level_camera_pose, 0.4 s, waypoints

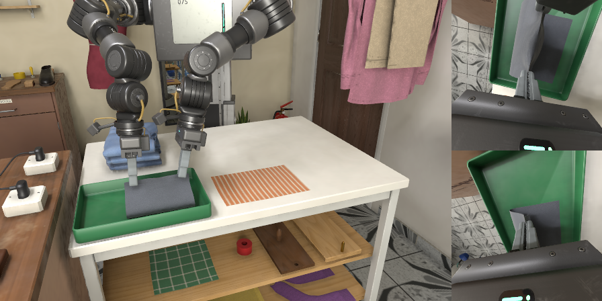R -243 407 744, -2 98 -17, -29 16 94, 2. L -124 405 780, -21 95 -22, -29 16 94, 2. Base. Camera 1313, -1 41 91, 100 2 0
R439602436498598483471516594002 L469601445479595478471516594002 B500500500

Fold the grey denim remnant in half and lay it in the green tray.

R438608441497599486471512595000 L467608450478596481471513595000
